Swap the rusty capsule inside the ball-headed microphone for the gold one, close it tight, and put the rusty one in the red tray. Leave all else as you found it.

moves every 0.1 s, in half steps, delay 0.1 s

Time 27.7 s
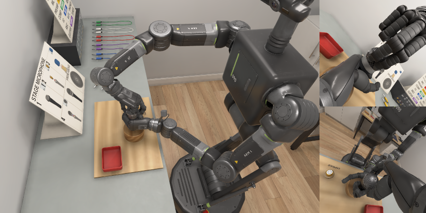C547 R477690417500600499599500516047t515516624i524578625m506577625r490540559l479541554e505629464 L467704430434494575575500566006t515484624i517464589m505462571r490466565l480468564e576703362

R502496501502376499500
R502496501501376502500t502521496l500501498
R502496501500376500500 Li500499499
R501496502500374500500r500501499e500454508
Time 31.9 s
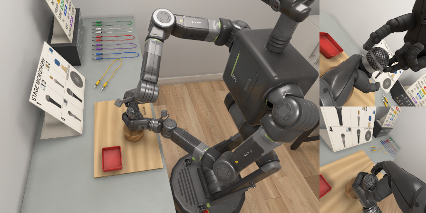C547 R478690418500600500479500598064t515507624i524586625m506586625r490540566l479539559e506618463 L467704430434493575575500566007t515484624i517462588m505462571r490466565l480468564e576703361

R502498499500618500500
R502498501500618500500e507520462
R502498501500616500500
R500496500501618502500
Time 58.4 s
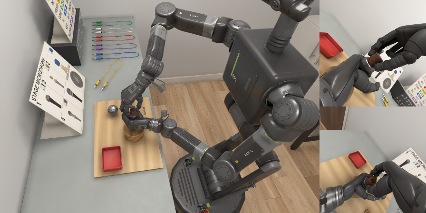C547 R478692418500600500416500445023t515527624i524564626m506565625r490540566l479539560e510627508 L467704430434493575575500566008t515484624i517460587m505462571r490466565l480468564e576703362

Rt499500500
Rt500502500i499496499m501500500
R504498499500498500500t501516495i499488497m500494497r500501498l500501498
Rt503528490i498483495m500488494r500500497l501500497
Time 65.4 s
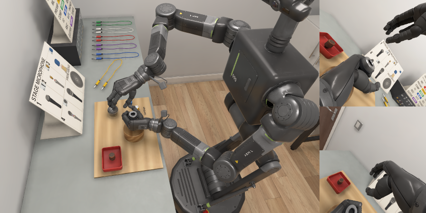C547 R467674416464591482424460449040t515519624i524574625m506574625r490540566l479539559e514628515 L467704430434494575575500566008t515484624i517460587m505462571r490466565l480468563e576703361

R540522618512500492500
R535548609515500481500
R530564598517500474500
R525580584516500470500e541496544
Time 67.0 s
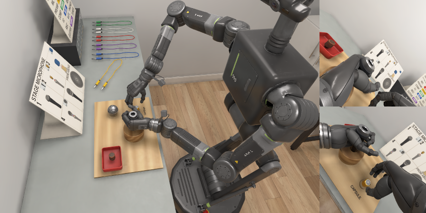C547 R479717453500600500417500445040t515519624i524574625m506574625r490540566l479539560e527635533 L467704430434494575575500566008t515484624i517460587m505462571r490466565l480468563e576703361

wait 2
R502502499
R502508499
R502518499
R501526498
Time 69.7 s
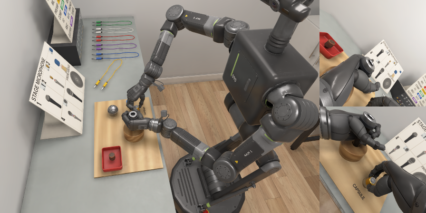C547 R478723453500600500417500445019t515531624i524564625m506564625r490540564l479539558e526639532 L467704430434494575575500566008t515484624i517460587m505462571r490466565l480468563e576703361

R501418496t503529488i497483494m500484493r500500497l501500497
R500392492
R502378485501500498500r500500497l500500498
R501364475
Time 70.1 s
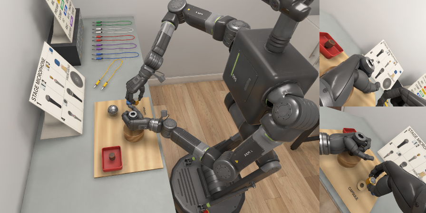C547 R478704452500600500417500445018t515531624i523564625m506564625r490540561l479539555e527629534 L467704430434494575575500566008t515484624i517460587m505462571r490466565l480468563e576703361

R502360464r500501497l500500498
R503366449500500500500e485438479
R503380432r500501497l500501498
R500406410
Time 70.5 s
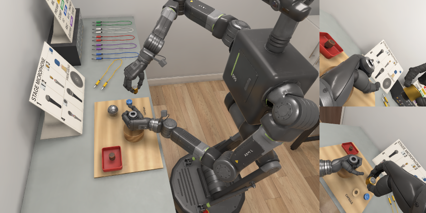C547 R478678443500600500417500445018t515531624i523564625m506564625r490541558l479540553e525617530 L467704430434493575575500566008t515484624i517460587m505462571r490466565l480468563e576703361

R500440396
R499490394r499501499l500501499
R499534406
R501564433e463526438
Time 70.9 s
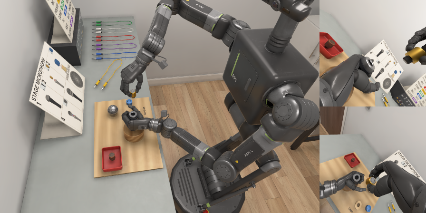C547 R478676421501600500417501445018t515531624i523564625m506564625r490542556l478541551e514614513 L467704429434493575575500566008t515484624i517460587m505462571r490466565l480468563e576703362

R503568461e477526457
R504552484e488526481
R505534494e494522494
R501512498e498510501
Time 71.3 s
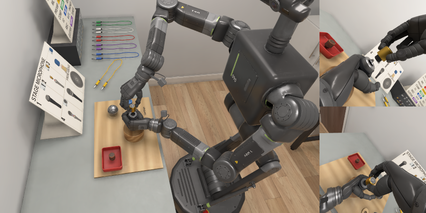C547 R478685418500600500417500445018t515531624i523564625m506564625r490542556l478541551e511619508 L467704430434494575575500566008t515484624i517460587m505462571r490466565l480468563e576703362

hold
hold
hold
R504498499
R504502501
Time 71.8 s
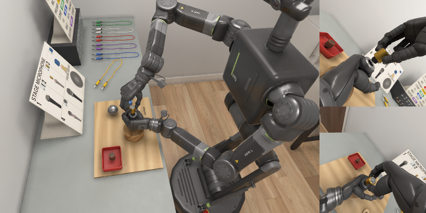C547 R478686418500600500417500445018t515531624i523564625m506564625r490542556l478541551e510619508 L467704430434494575575500566008t515484624i517460587m505462571r490466565l480468563e576702362

R504508501
R504512499
R503514497
R503514497
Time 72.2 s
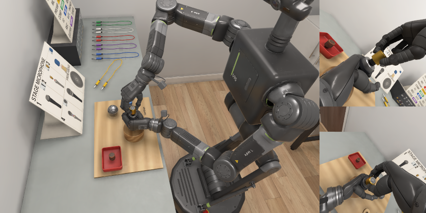C547 R478689418500600500417500445018t515531624i523564625m506564625r490542556l478541551e510621508 L467704430434494575575500566008t515484624i517460587m505462571r490466565l480468563e576702362

R502512499
R502508499
R504504499
R504502499
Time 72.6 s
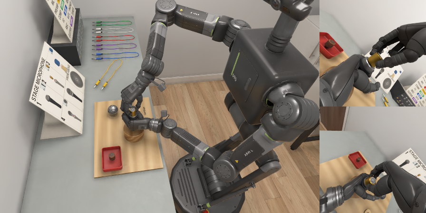C547 R478691418500600500416500445018t515531624i523564625m506564625r490542556l478541551e510622507 L467704430434493575575500566008t515484624i517460587m505462571r490466565l480468563e576702362

hold
hold
R504508499t503535484i497480493m499481491r500501499
R504516499t504537482i497479492m499480490
R504522499
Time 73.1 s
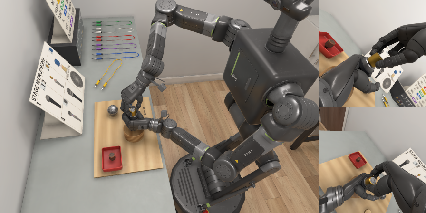C547 R478691418500600499417500445018t515531624i523564625m507564625r490542556l478541551e510622507 L467704430434493575575500566008t515484624i517460587m505462571r490466565l480468563e576702361

R504528501
R504532501
R505534503t505538481m497481491
R505530503
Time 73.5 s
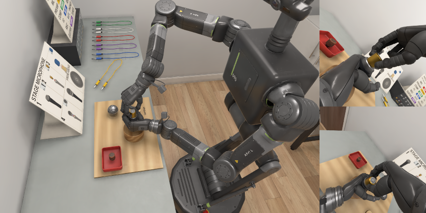C547 R478694417499600499417499445018t515530624i524563625m508563624r490543556l478541551e510624507 L467705429435491575576499565008t515484624i517460587m505462571r490466565l480468564e576702361

hold
hold
R504526505
hold
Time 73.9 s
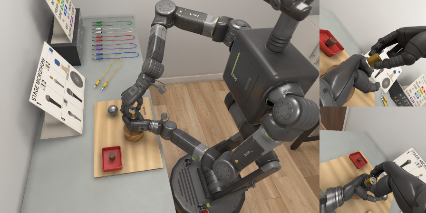C547 R478694417499600499417499445018t515530623i523563625m506563624r490543556l478541551e510624507 L467705429435490576576500565008t515484624i517460587m504462571r490466565l480468563e576702361

R504522505t505536484i497482494m500483493
R504516505t505535485i498483494m500484493
R504506505t504534486i498484494
R503494503t504533486m499485493
R503488503t504532487
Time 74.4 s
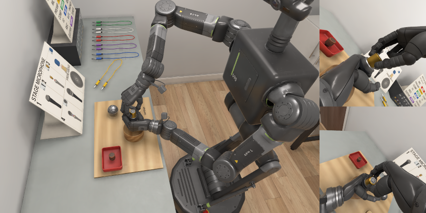C547 R478692418500600499417499445018t515530624i525563625m506563625r490543556l478541551e510623507 L467704430435490575576500565008t515484624i517460587m504462571r490466565l480468563e576702361

R504486501i497485495m499485494
R504490501
Rt504531488 Li500499500
R502496499t503523492i497488496m500488495l500501500
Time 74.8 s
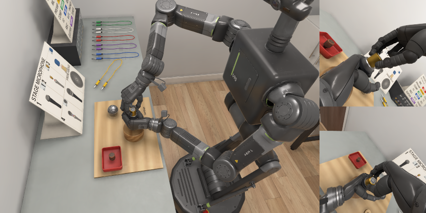C547 R478690418500600500417500445018t515530624i524563625m506563625r490543556l478541551e510622508 L467703430434492575575500566008t515484624i517460587m505462571r490466565l480468563e576702362

hold
Rt503526490i497487495m500487494
R504496499t503521493i498489497m500489496
Rt501507498i500496499m500496499
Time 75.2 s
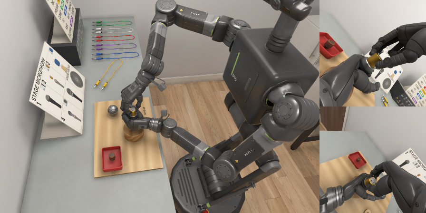C547 R478691418500600500417500445019t515530624i523564625m506564625r490543556l478542551e510622508 L467703430434494575575500566009t515484624i517459587m505462571r490466565l480468563e576702362

R504498499t500499500i501500500m499500500
Rt500499500i500501500m500501500
Rt500498500i500502500m500502500
R503498497t500498500i499502500m500502500
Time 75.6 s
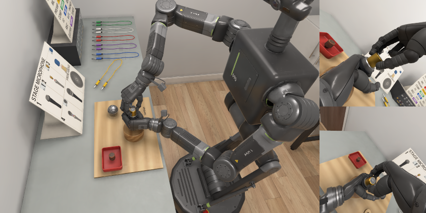C547 R478691418500600500417500445023t514528624i524566626m506566626r490543556l478542551e510622508 L467704430434493575575500566009t515484624i517459587m505462571r490466565l480468563e576702362

R503496497t500494500i500505500m500505500r500499501l500499501
R502488499t500490500i499510499m500511499r500499502l500499503
R501474504499500504500t500492500i500508499m500509499r500499505l501498505
R499456519493500517500i500505500m500505500r500499504l501499503
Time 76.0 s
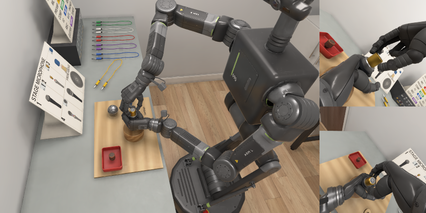C547 R478689418500600500417499445040t514520624i524574625m506575625r490542558l478541553e511621508 L467704430434493575575500566009t515484624i517459587m505462571r490466565l480468563e576702362

R498444542487500533500r500499507l501498505
R494454577483500547500t501500500
R489474608484500551500r500499505l501499504
R483506622493502538500r500500502
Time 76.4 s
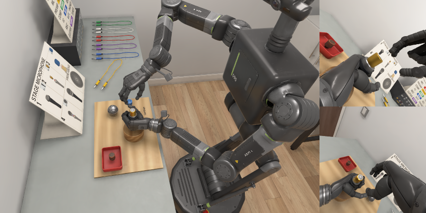C547 R474680435468594489422467447042t515518624i524576626m506576626r490540565l479539559e521624527 L467704430434493575575500566009t515484624i517459587m505462571r490466565l480468563e576702362

R477532626502502520500e583522588
R474560614511502495500
R474580602514500477500
R476594580512500465500
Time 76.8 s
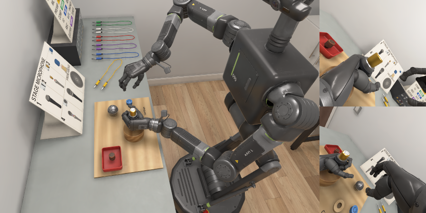C547 R470691455470595494421472446042t515519624i524576626m506576626r490540566l479539559e534627540 L467704430434493575575500566009t515484624i517459587m505462571r490466565l480468563e576703361

R480602565509500462500
R486598544507500467500
R492590528505500474500
R496576514504500480500
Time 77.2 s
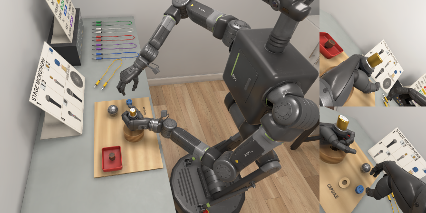C547 R467711466493600499417494445042t515519624i524576626m506576626r490540566l479539559e530627537 L467704430434494575575500566009t515484624i517459587m505462571r490466565l480468563e576703361

R498560507502500487500
R501542504
R502526501501502498500
R502510499
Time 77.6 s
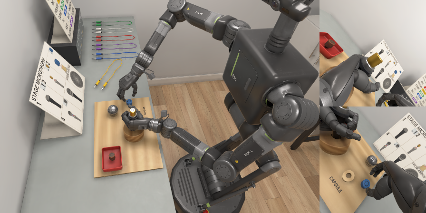C547 R467721467500600500416500445042t515519624i524576626m506576626r490540566l479539559e527630533 L467704430434494575575500566009t515484624i517459587m505462571r490466565l480468563e576703361

hold
hold
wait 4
R503496497
hold
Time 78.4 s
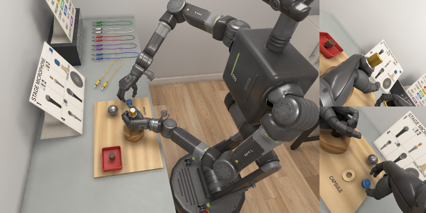C547 R467721467500600500416500445042t515519624i524576626m506576626r490540566l479539559e527631533 L467704430434493575575500566009t515484624i517459587m505462571r490466565l480468563e576703361

hold
hold
R502504499
R502512501
R502524501
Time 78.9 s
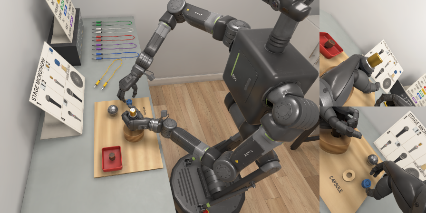C547 R467723467500600500416500445042t515519624i524576626m506576626r490540566l479539559e527631533 L467704430434493575575500566009t515484624i517459587m505462571r490466565l480468563e576703361

R504532501
R504530499
R502520499
hold
